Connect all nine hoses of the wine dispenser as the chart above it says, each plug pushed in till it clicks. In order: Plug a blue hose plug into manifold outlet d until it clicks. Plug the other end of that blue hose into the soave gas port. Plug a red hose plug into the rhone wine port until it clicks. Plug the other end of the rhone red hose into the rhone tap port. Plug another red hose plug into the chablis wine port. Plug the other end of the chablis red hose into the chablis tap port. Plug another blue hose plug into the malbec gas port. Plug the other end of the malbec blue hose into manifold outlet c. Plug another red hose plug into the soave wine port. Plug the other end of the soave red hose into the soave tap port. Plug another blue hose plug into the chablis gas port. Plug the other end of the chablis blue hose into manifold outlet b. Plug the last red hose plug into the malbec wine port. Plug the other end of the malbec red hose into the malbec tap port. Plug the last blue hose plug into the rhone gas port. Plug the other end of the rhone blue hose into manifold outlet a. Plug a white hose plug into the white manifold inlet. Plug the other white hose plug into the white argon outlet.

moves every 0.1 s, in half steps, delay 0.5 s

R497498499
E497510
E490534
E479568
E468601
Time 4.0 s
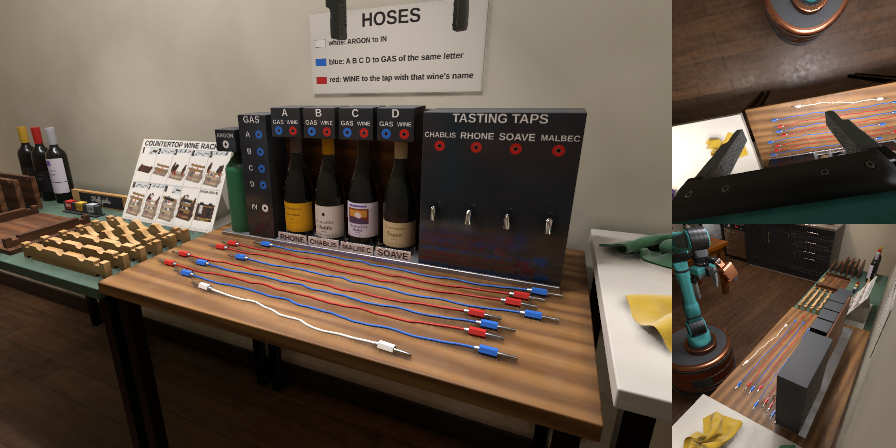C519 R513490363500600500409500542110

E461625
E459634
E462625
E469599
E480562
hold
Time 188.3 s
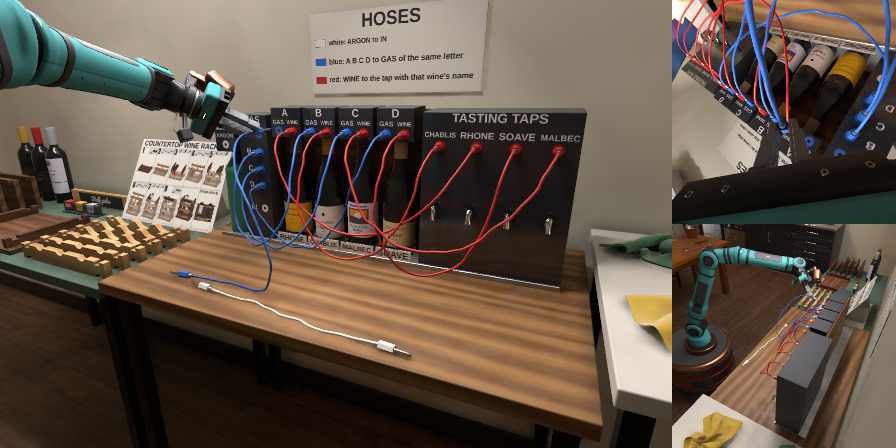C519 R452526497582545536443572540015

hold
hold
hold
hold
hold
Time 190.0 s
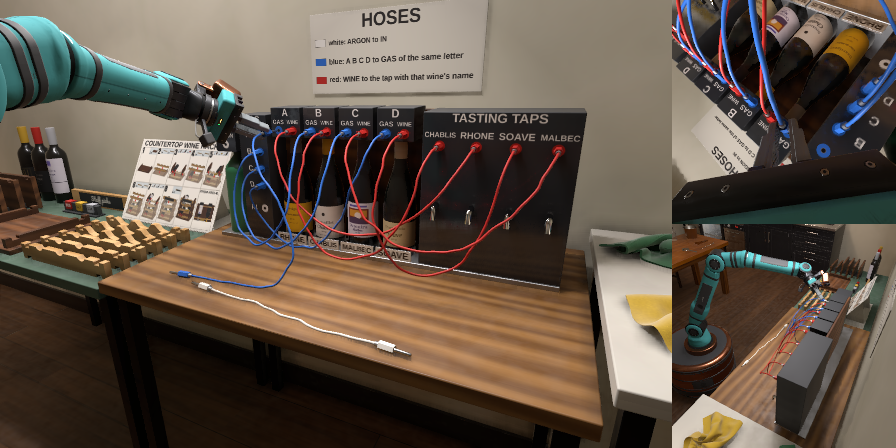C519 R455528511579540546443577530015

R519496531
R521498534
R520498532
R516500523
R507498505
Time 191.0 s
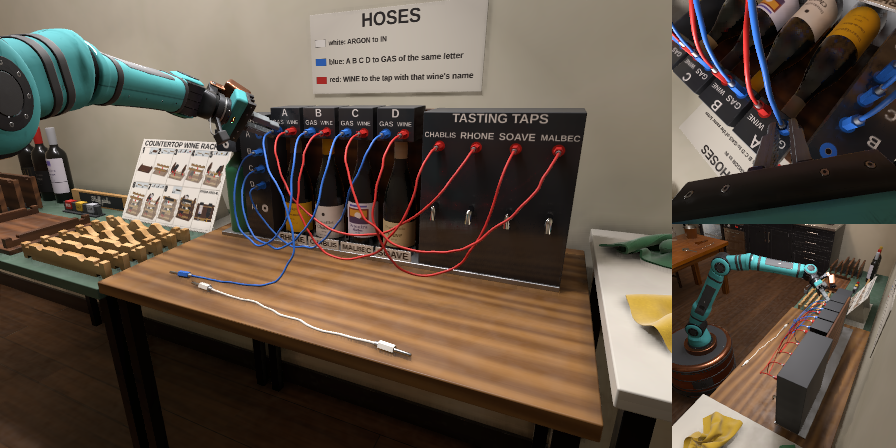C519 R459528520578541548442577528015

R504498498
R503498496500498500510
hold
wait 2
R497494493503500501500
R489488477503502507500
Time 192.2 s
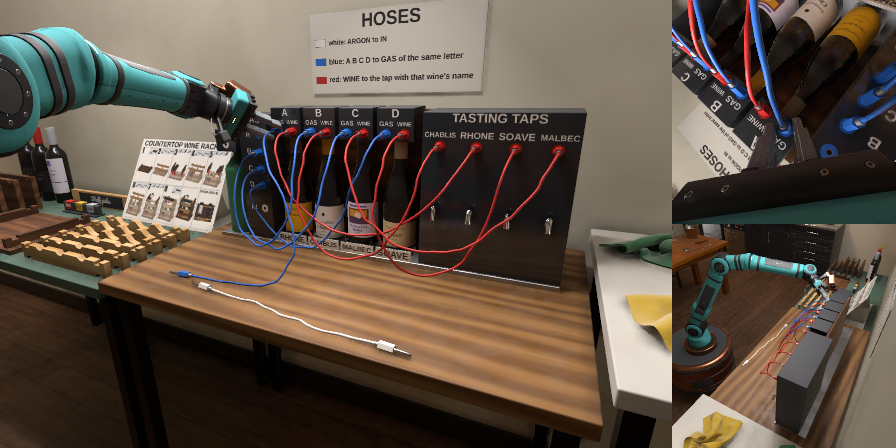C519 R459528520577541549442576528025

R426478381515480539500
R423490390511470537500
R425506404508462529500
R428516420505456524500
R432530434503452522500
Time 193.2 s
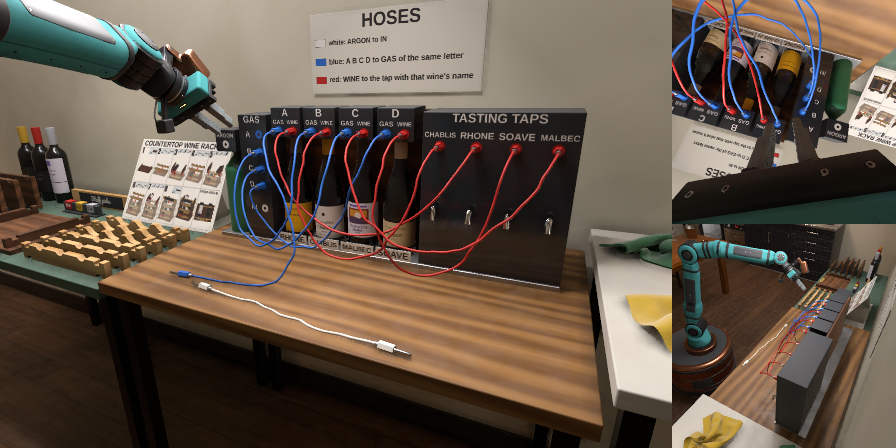C519 R436522484543558569412542520025

R461582490496452520500
R464588496495452517500
R465592500494450517500
R466594503495450517500
R467592503494450517500
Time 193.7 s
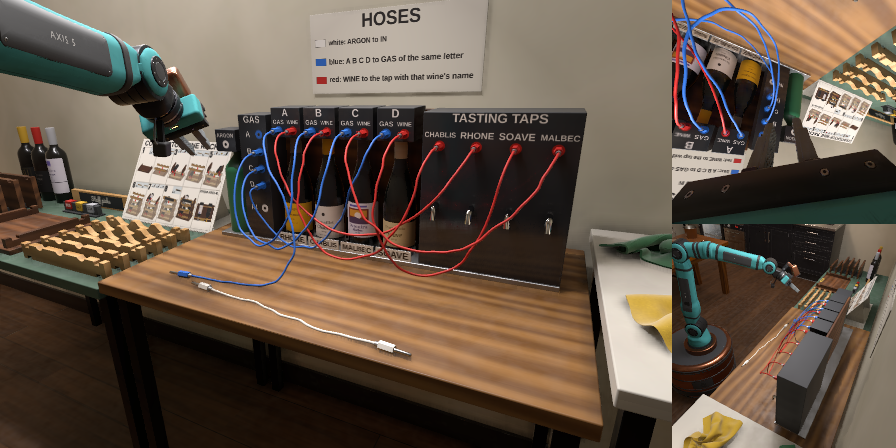C519 R423535475506562578405528485025

R468592503493450516500
R467594503492450516500
R467596503491448515500
R469596502490448515500
R473596501488448511500
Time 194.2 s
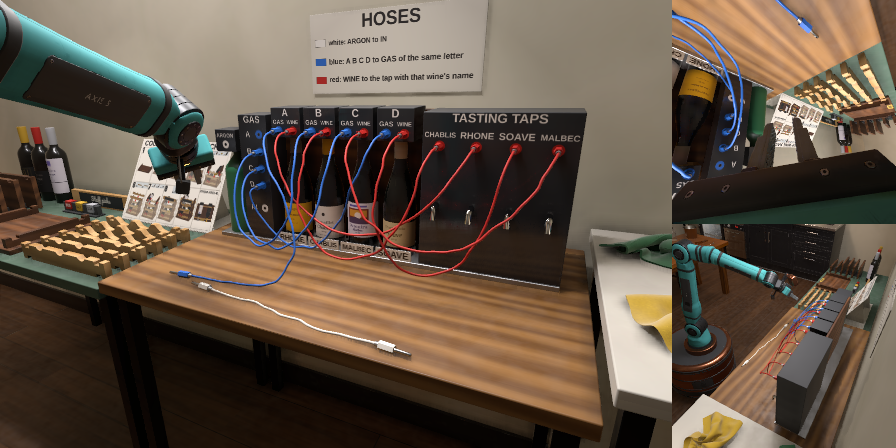C519 R417552475477564573411518457025

R477596501490448507500
R482594501493448507500
R483590501495448504500
R488584501495452503500
R491568501497460502500
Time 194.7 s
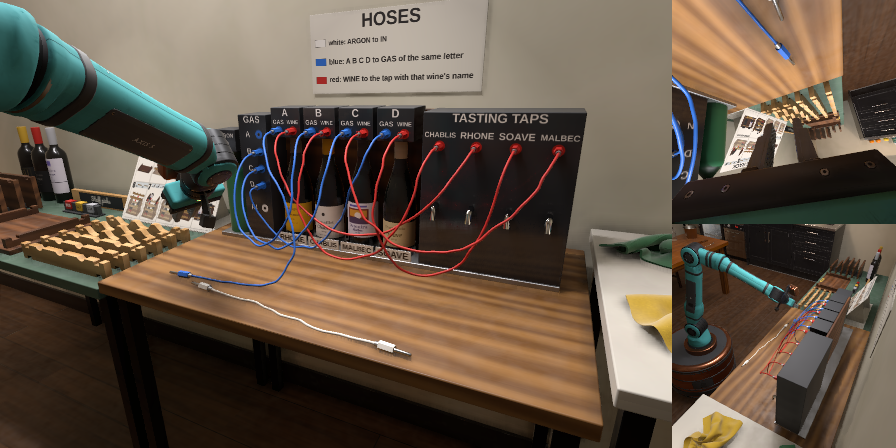C519 R410571476448564556430506429025

R496550500498468501500
R497532497500478500500
R499520496500486500500
hold
hold
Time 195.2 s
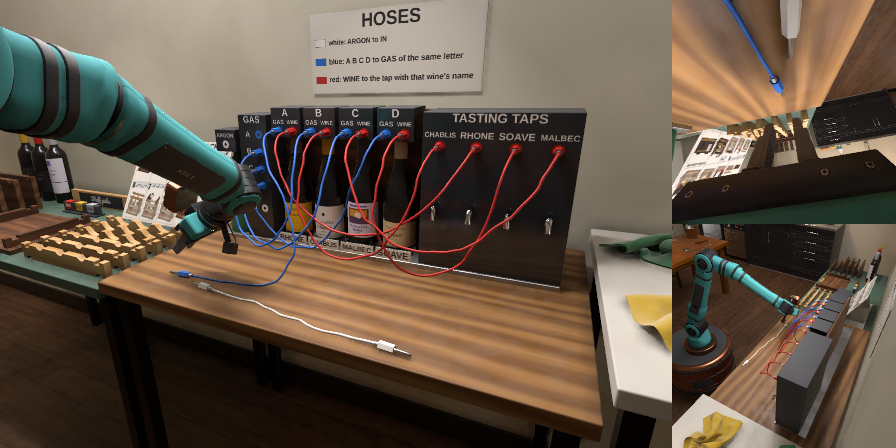C519 R406589476431564532458500409025

hold
hold
R500508500500506500500
R500522500500512500500
R500534500500514500500
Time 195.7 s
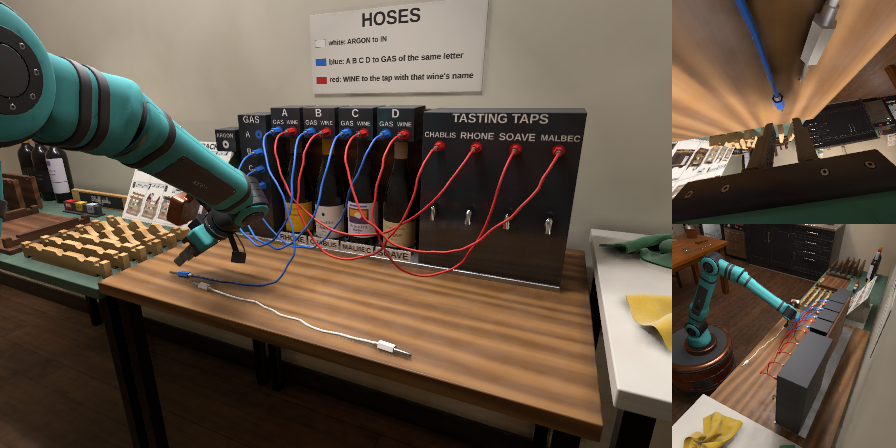C519 R406595476427564523470500404025

R500538500502512499500
R500536500
R500530500
R501518497500502500500
R501508497
hold
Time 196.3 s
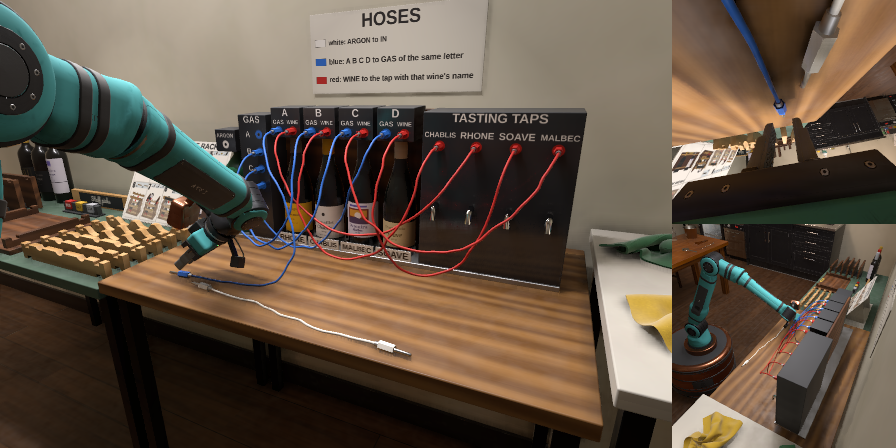C519 R406598476428564526466500406025

hold
R499498498500500500475
hold
hold
hold
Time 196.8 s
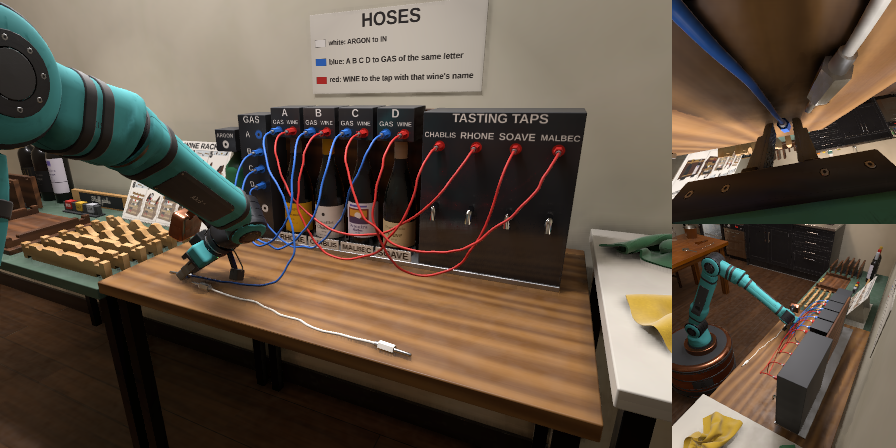C519 R406604477429564528463500407025

R501482497
R502454499500502500500
R504422500501510502500
R507398501501524502500
R512390504501536502500
R515390504502544499500
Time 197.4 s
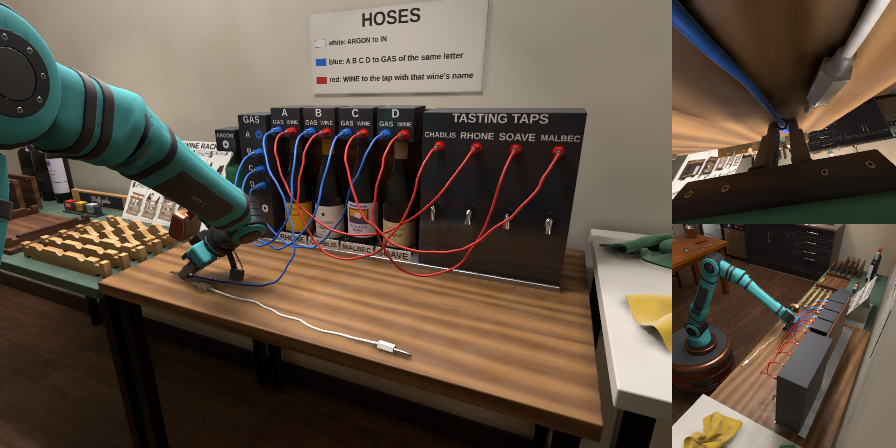C519 R406604477429564528463500407015

R516394505502548499500
R517396506502550499500
R518396505501552502500
R518396506501550502500
R521398508503550500500
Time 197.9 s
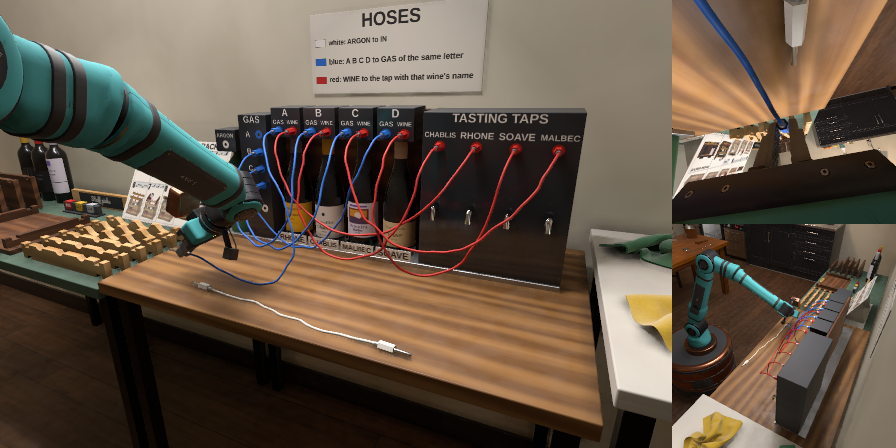C519 R407589477433564537451499413015

R520400511501550499500
R524404512501552498500
R524404514500552500500
R526406518500550500500
R529408519501550498500
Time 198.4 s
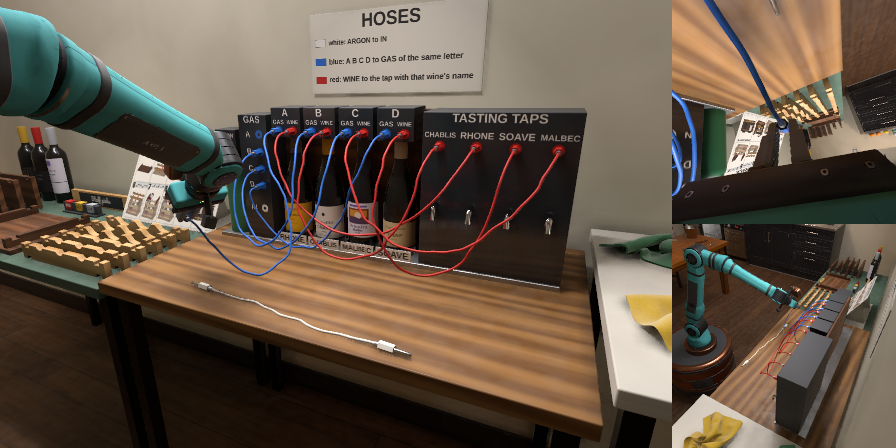C519 R411568479449564558425499434015

R530412521501550498500
R528412522503550499500
R532416527502550501500
R534424535502550500500
R541438547500550500500
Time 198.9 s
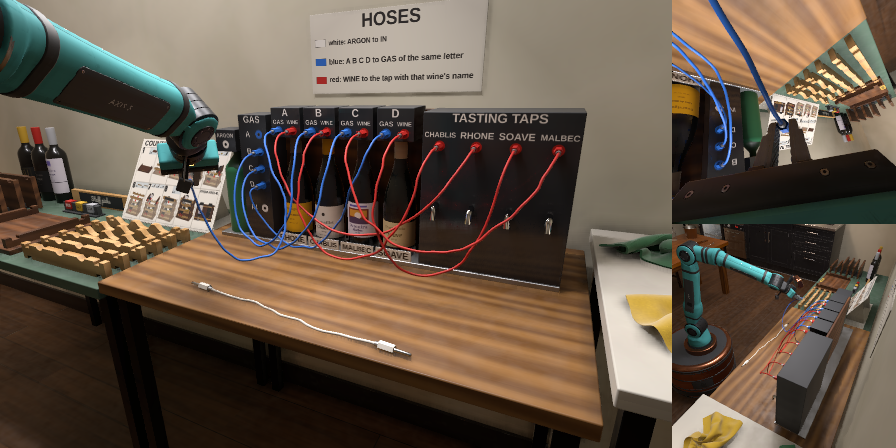C519 R415549482472564571407499465015

R545452558502548498500
R549466571502546498500
R555480582502546498500
R558494591502544500500
R560506598502540500500
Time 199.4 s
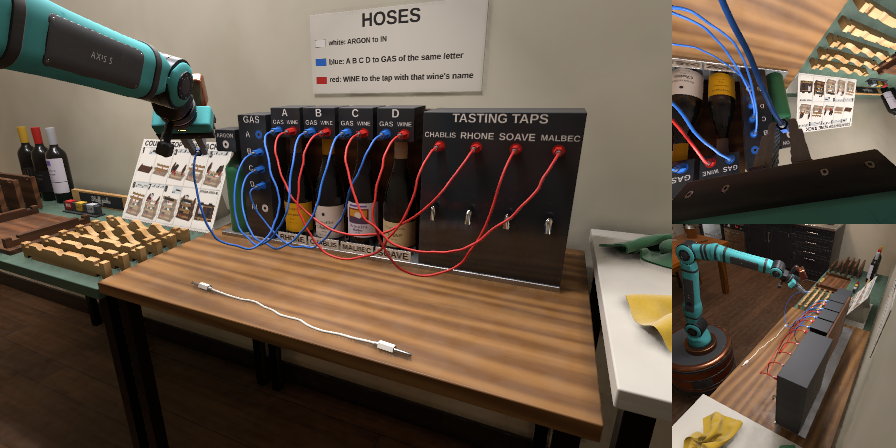C519 R422533488498564577400499498015

R552512591504534499500
R545512576502526499500
R532508554502520499500
R521504532502514499500
R513502518
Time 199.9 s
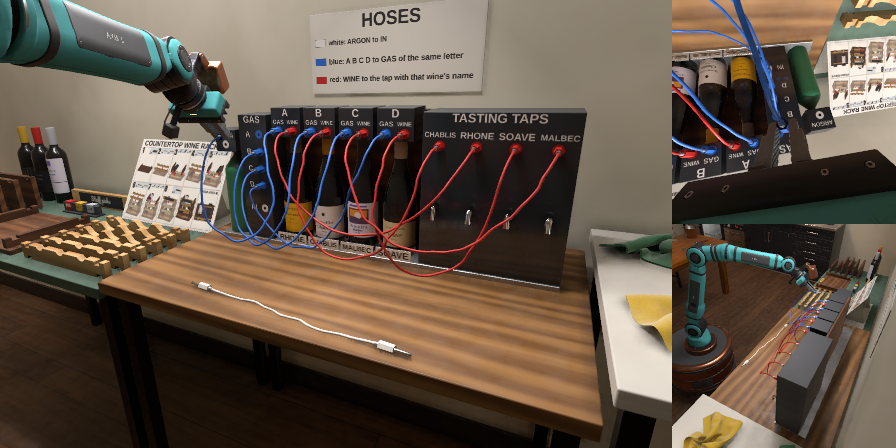C519 R432529503523564574404500530015

hold
hold
hold
hold
R505498506
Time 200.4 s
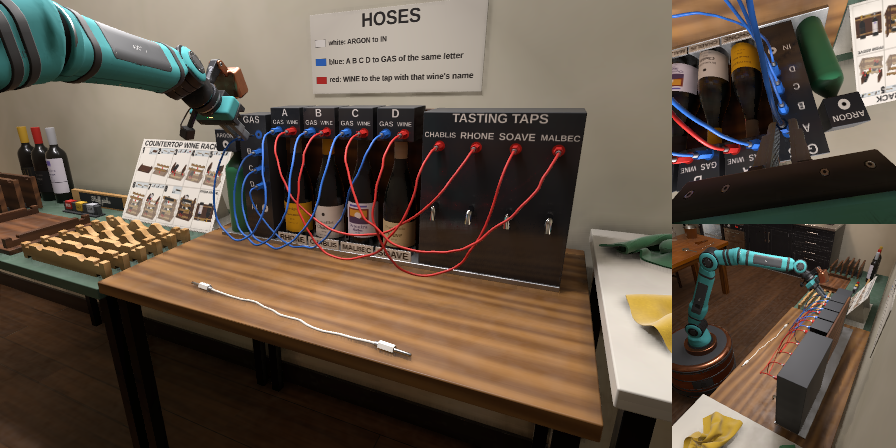C519 R439531517534563569411500545015

R510498515502500499500
R515500524
R516500528
R516496528
R518494527
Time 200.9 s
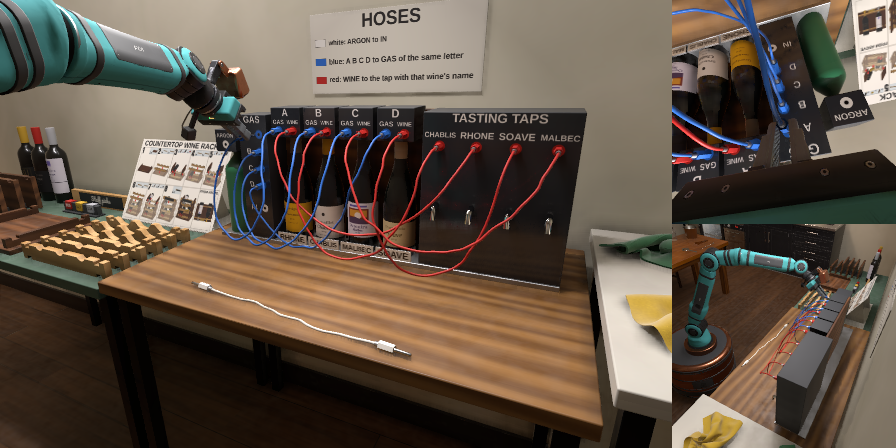C519 R440531518535563569411500545015

R516496528
R517496529
R519498533
R519498533
R514500522504500498500
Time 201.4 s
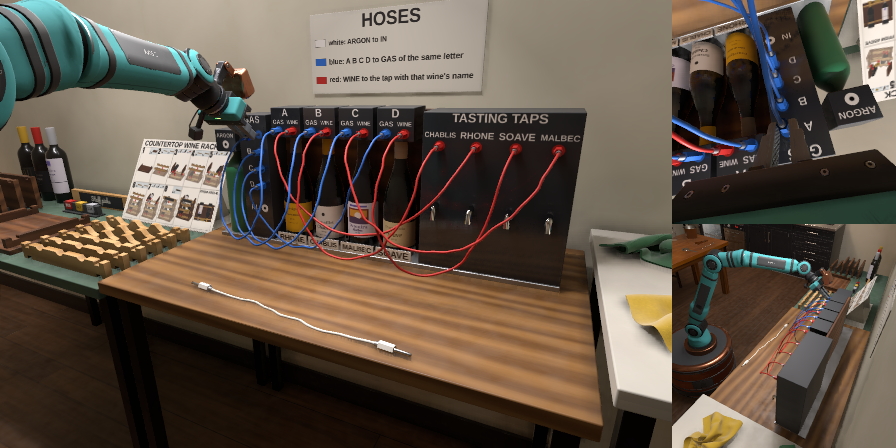C519 R443532523536562570411500546015

R505498506
R503498501
hold
hold
hold
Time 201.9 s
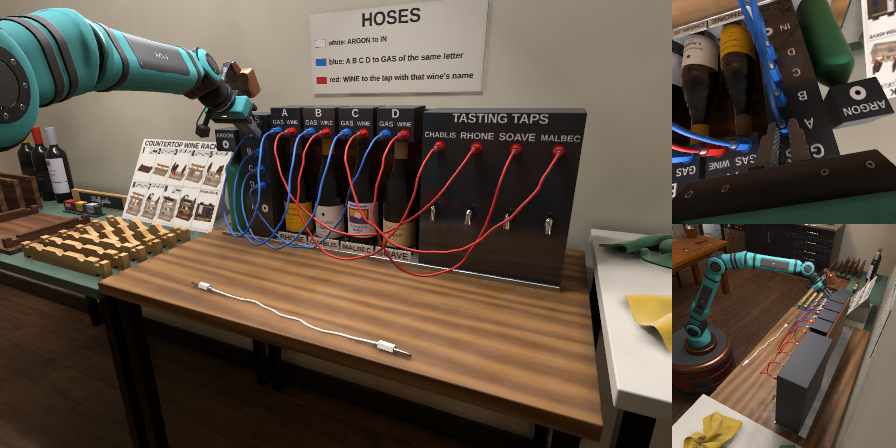C519 R445531528535563569411500546015

hold
hold
R504498500
R504498498502500499510
hold
R501498497
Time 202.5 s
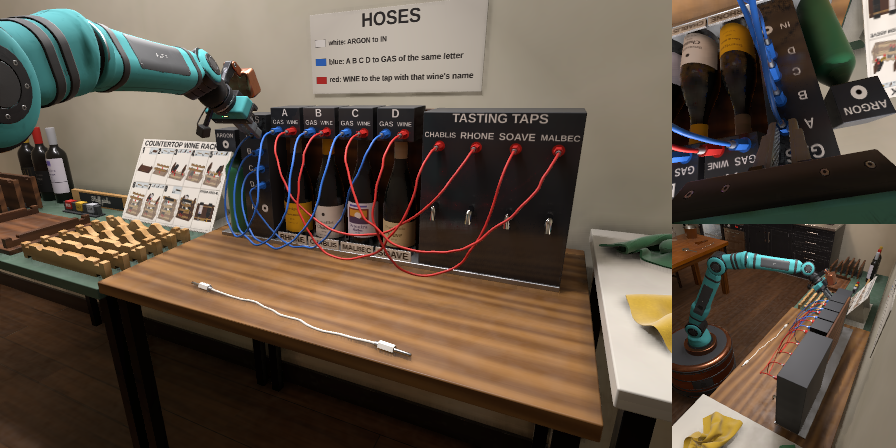C519 R445531528536563569411500546015

hold
R498492492
R493488477
R482482457
R465470428498500501500
R453462405
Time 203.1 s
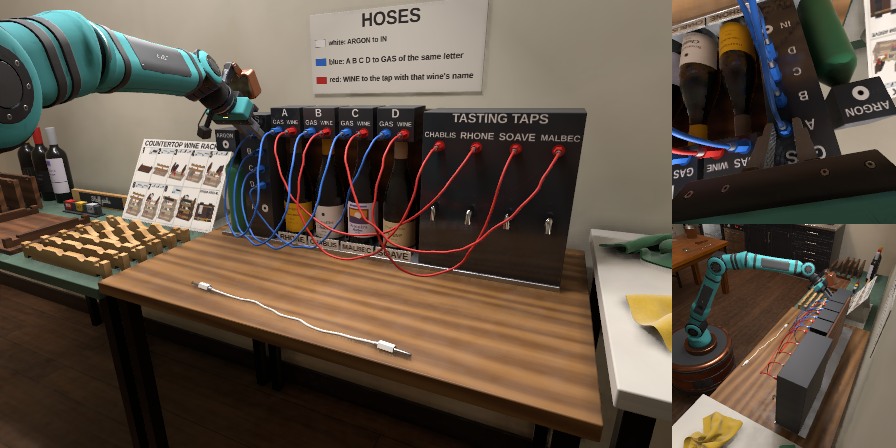C519 R445532528536563569411500546025

R444460387496494502500
R443464376496490502500
R445476371496480502500
R448490370496470502500
R453506378498460501500
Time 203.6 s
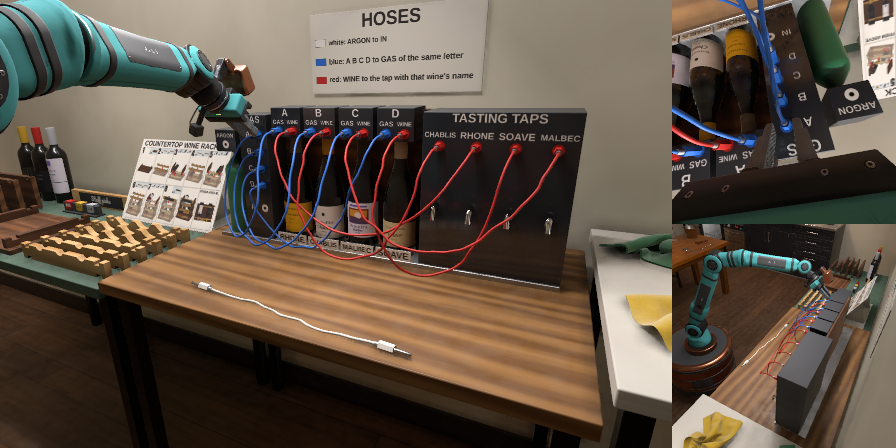C519 R442529521536562569411500546025

R459518389499456503500
R469532403499452503500
R475544414499452502500
R481554426500450500500
R485564435500450500500
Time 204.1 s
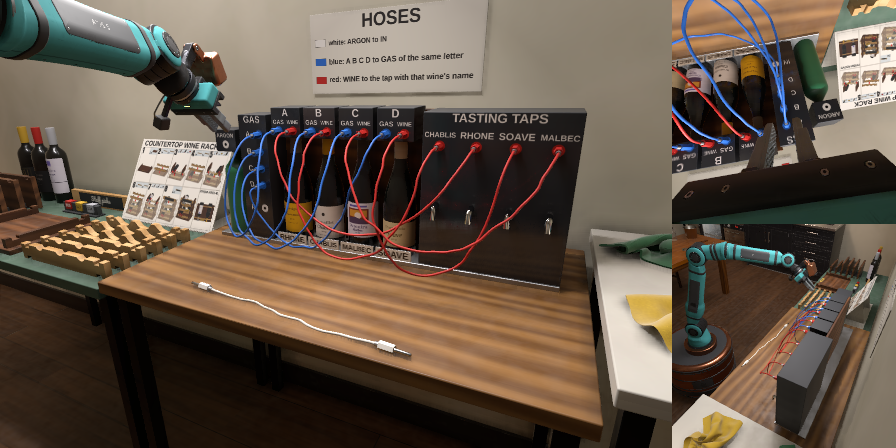C519 R430524496527564572406501535025

R491576444500450500500
R494584450498450502500
R497590456500450502500
R498594461500450502500
R500598463500450500500
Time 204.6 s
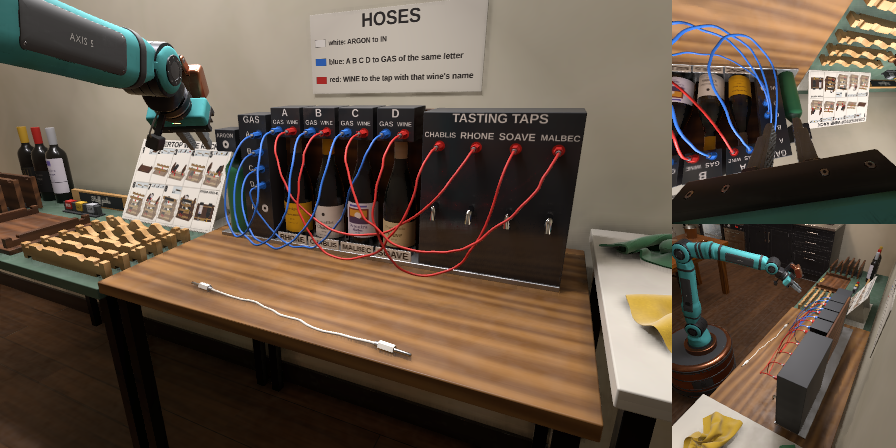C519 R424532478502564577400500503025

R500598465500452500500
R500598466500450500500
R500598465500450500500
R498598470500450500500
R499598471499450502500
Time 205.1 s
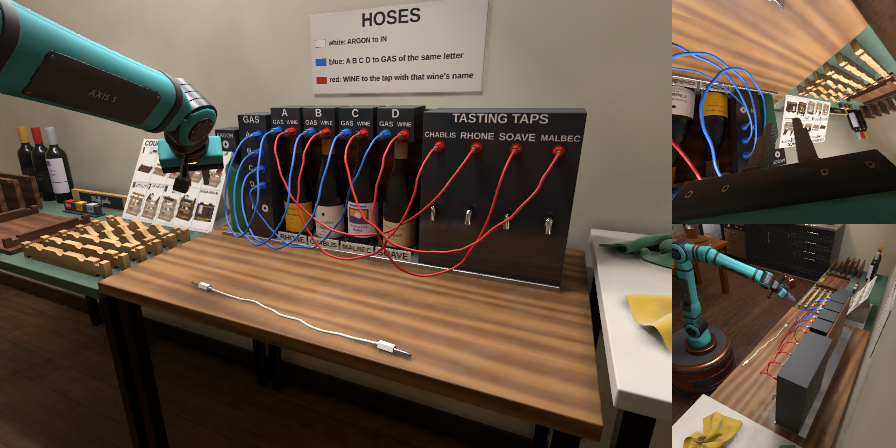C519 R423552468474565572406500465025

R500598476499452502500
R501596480499452502500
R501592484500454500500
R500582489500456500500
R501566492500464500500
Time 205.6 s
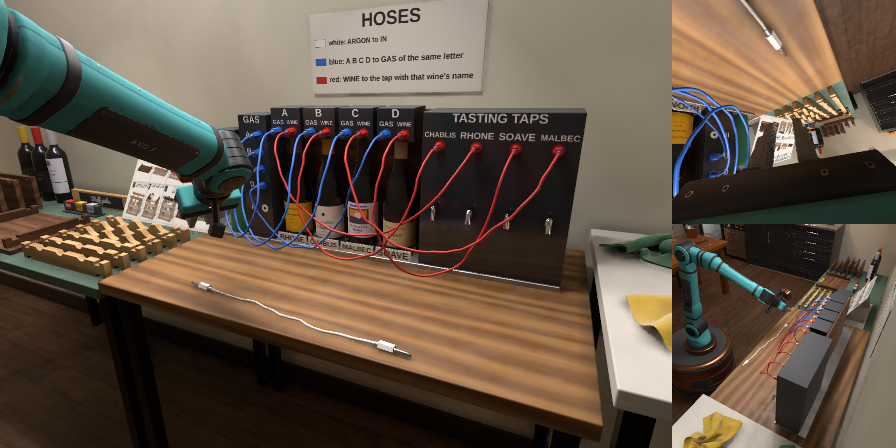C519 R423570463453565560421501439025

R501550494498472501500
R501532494498482501500
R501520497500488500500
R499508498500494500500
R499502498
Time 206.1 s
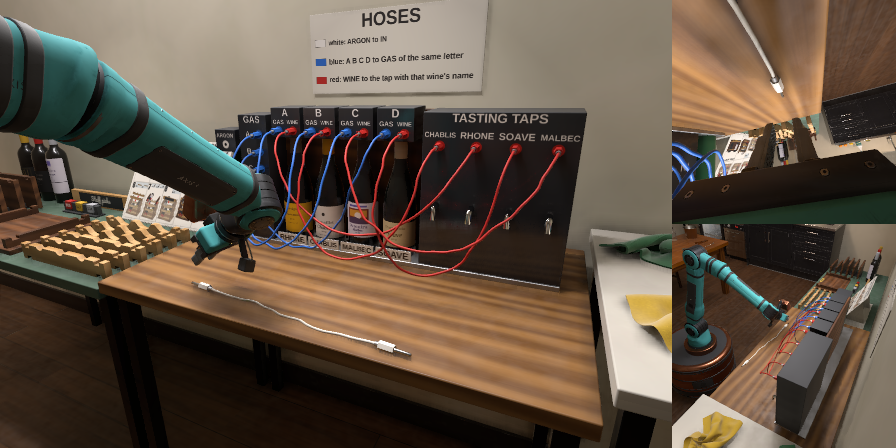C519 R423589460436564543445500417025

hold
hold
hold
hold
R500498500
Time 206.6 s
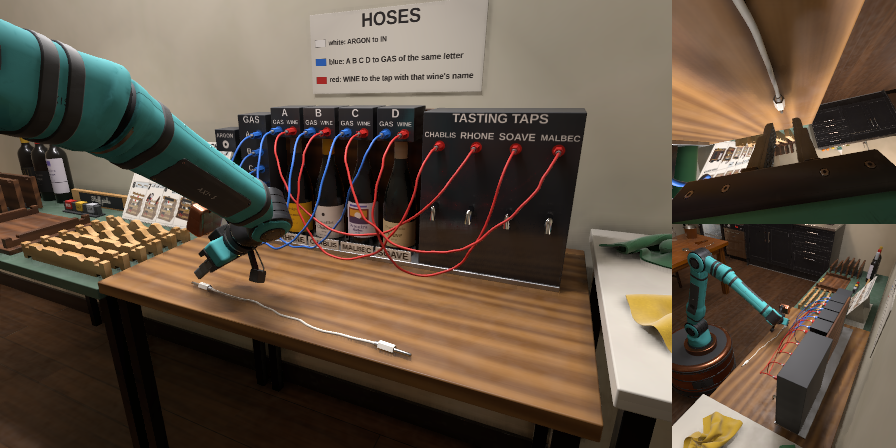C519 R423595459432564535454500411025

R498498501
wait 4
R499506498500506500500
R497518499500514500500
R497530499502518499500
R497538499502516499500
R499538498
R499532498500506500500
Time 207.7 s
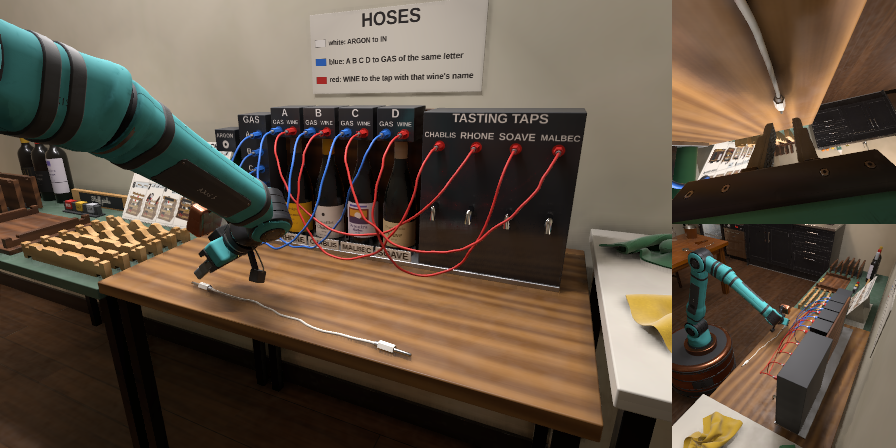C519 R423596459432564535454500411025

R499522498
hold
hold
hold
R500498500500500500476
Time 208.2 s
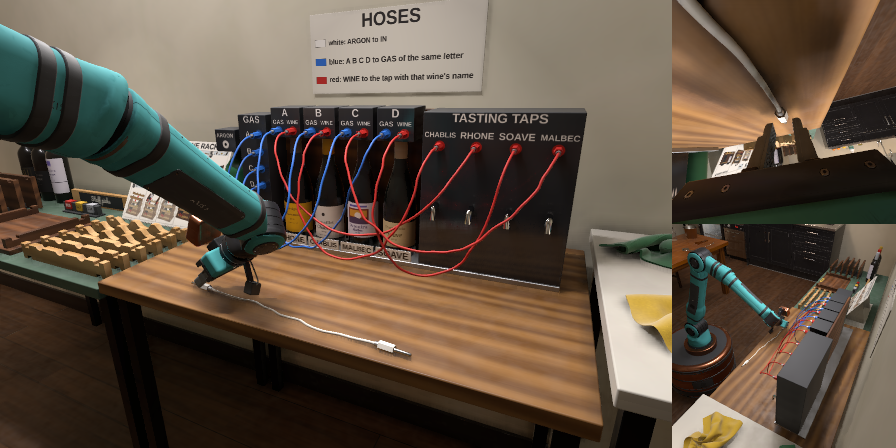C519 R423602459435564541446500416025

hold
hold
hold
R499492498
R499470498
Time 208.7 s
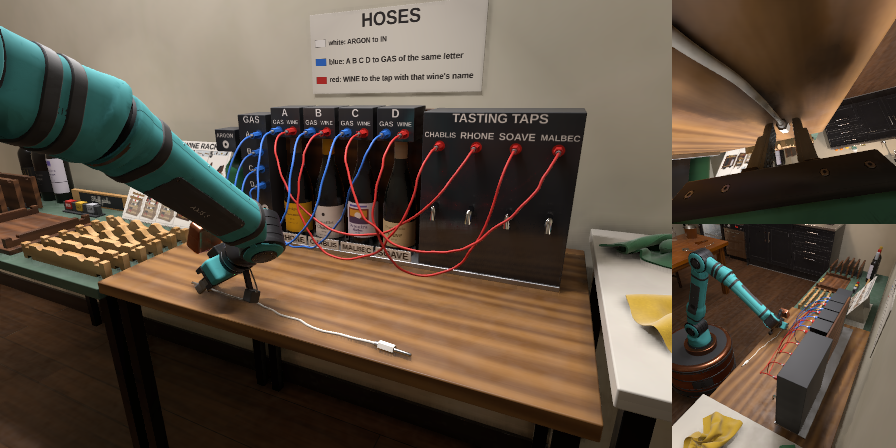C519 R423604459436564542445500416025

R497442502499504498500
R490424511497516495500
R483422521493530490500
R478432527491540487500
R476442531490546487500
R476452533493548485500
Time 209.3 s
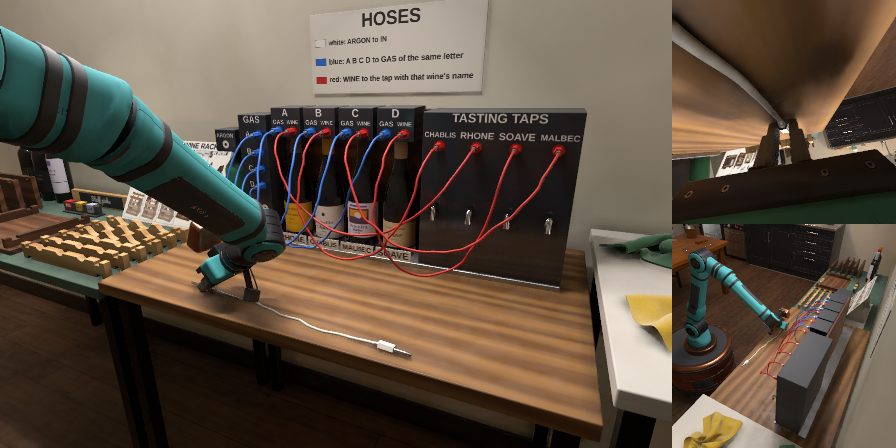C519 R423604460436564542445500416015

R475458535496548484500
R478466536501546482500
R479474537503546480500
R481480535505546479500
R481484535506544478500
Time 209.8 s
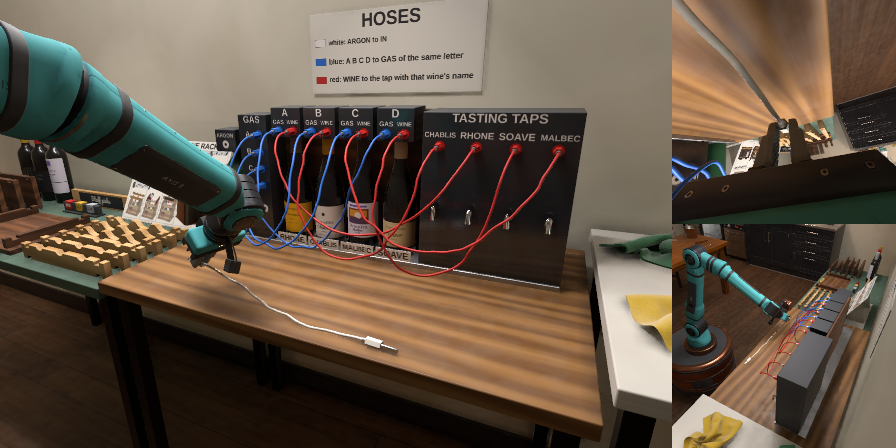C519 R420590464448570549431499428015

R482486534507542479500
R482486531507538479500
R482488530505534481500
R483488528502532480500
R486488529501532482500
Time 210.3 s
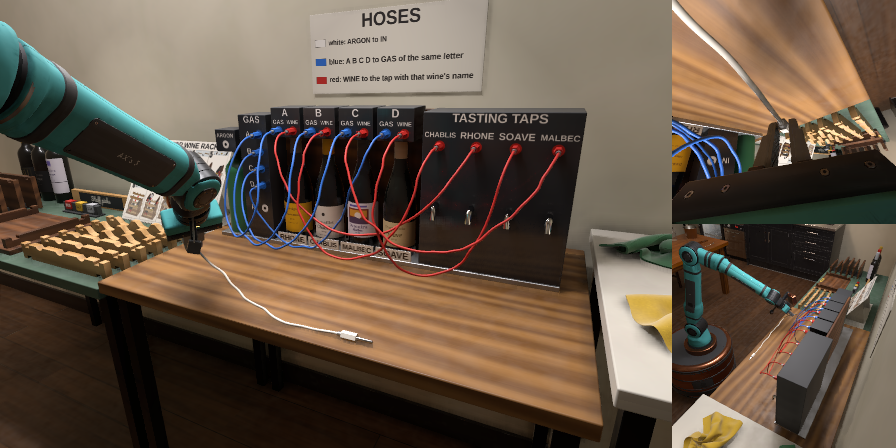C519 R415584472479576562410510457015

R485488529500536480500
R484486534500540478500
R485486536497542475500
R487482539496542472500
R495486542497538468500
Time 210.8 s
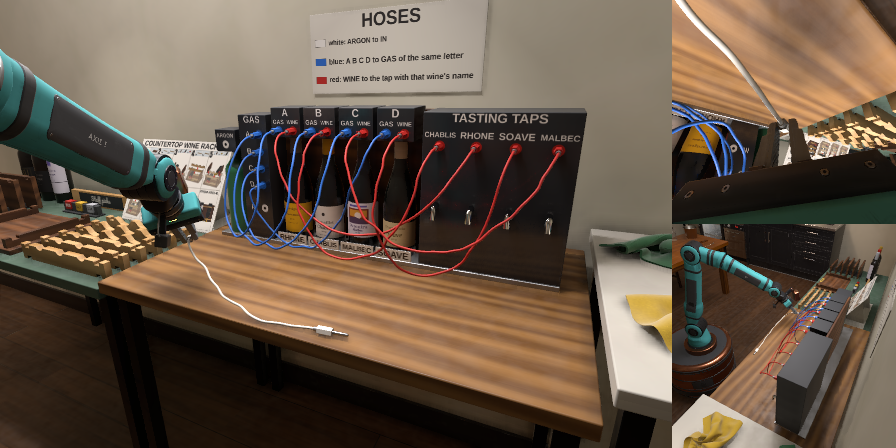C519 R412582478503575566405522479015

R499488544497532462500
R510490547496522456500
R518494548496514452500
R524496547496508450500
R527498546497506450500
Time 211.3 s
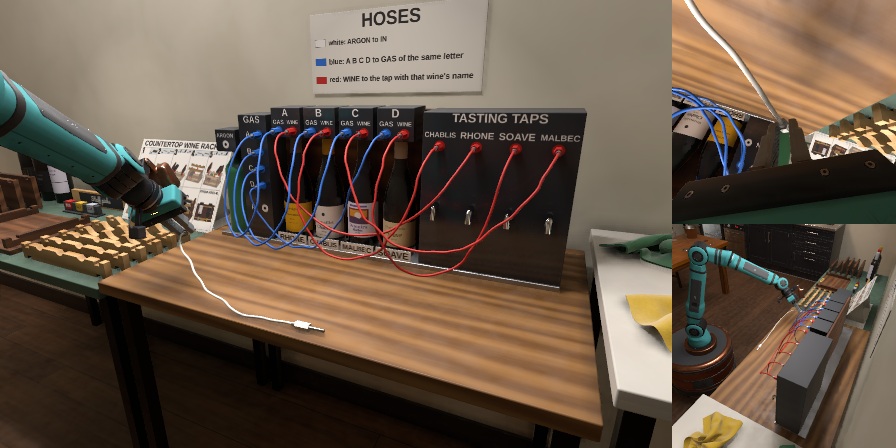C519 R408581485531574560407537503015

R529498545494504450500
R528498545494504450500
R529498545493504450500
R529500545493504450500
R529500544492506450500
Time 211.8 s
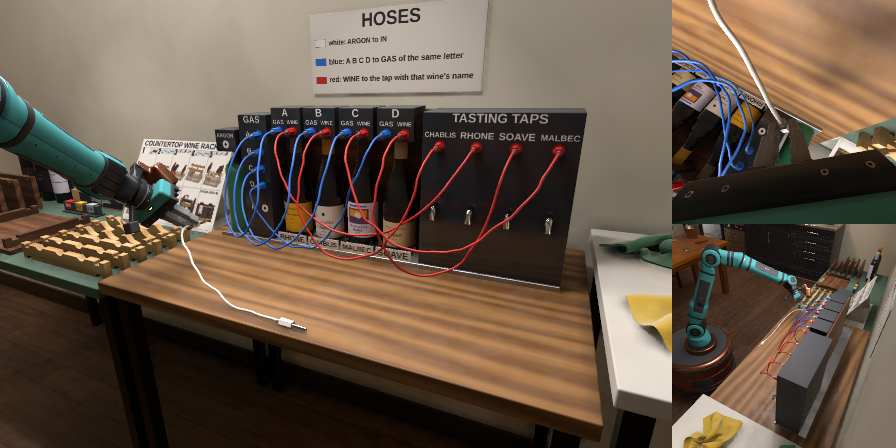C519 R410579495560562551423562515015

R530500544491506451500
R540500545490506451500
R553500544490506455500
R570502540492506465500
R582502532496504476500
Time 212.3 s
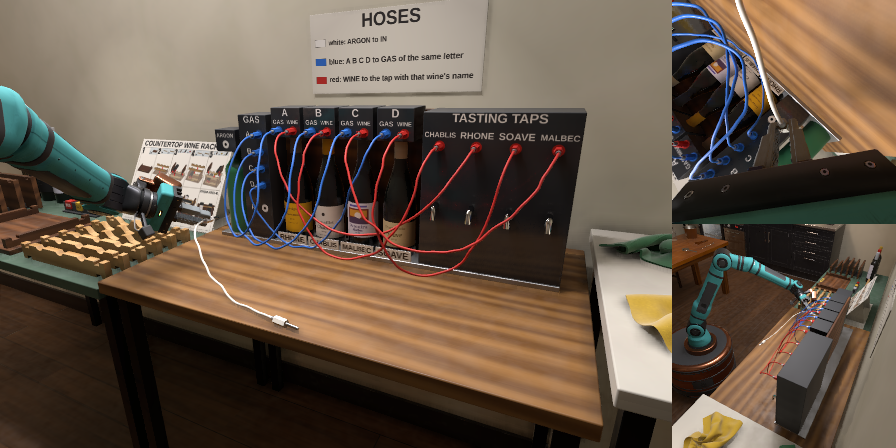C519 R416580504579540546449585513015

R583502522
R575502514
R555500509
R538500505
R521498503
